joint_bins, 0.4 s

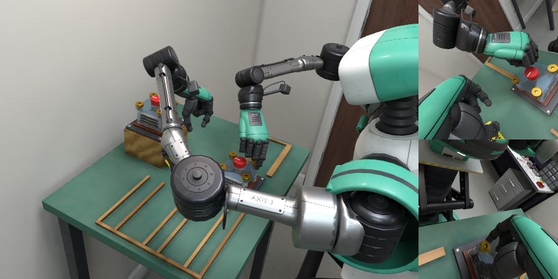R joints 106 48 -90 114 127 -75 -68, 374 -58 82, 0 1 -100, -63 77 1, 20, tips 15 24 125, 15 75 126, 6 43 74, -10 40 66, -21 39 59. L joints 100 21 -67 72 113 -92 -58, 529 1 163, 0 1 -100, 39 92 1, 16, tips 14 -25 124, 16 -69 126, 6 -43 74, -10 -40 66, -21 -39 60. Torso joints 166. Base. Camera 127 748 709, 36 -74 -57, -87 -48 8

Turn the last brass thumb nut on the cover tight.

128 120 128 141 123 141 145 45 128 128 128 128 128 128 128 128 128 128 128 128 128 128 128 127 128 128 130 128 129 129 43 128 128 128 128 128 128 128 128 128 128 128 128 128 128 128 129 128 128 128
